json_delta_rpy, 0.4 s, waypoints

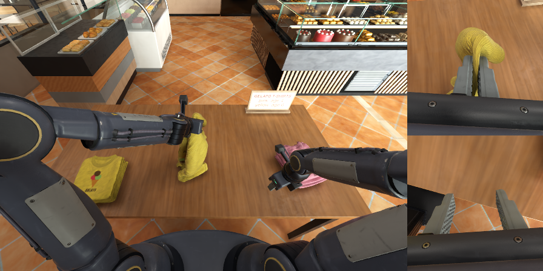R 330 -288 983, 15 0 -99, 38 -92 6, 51. L 544 40 1117, 78 -20 -60, -25 -97 0, 6. Base. Head 0 49. Camera 51 -1 1592, 66 0 -75, 0 -100 0

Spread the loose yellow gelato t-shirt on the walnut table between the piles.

{"right": {"position": {"x": -0.1, "y": 0.1, "z": 0.0}, "rotation": {"roll": 0.1, "pitch": 0.0, "yaw": 0.0}}, "left": {"position": {"x": -2.3, "y": -67.3, "z": -67.3}, "rotation": {"roll": 0.9, "pitch": 3.4, "yaw": -3.6}, "grip": 0.05}, "base": {"forward": 0.0, "left": -0.1, "turn_left": 0.0}, "head": {"pan": 0.1, "tilt": 0.0}}
